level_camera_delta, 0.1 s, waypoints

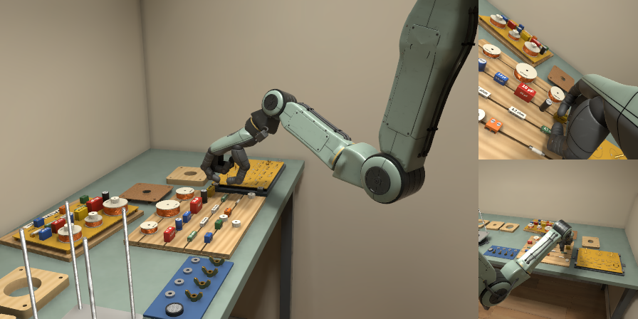R -46 442 1177, -9 100 3, -94 -10 33, 5, tips 22 39 128, 24 74 131, 8 52 89, -13 49 80. Camera 503, 0 30 95, 100 1 0

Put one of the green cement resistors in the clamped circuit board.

R500502500500501500500t500500499i500500499m500499500r500500500
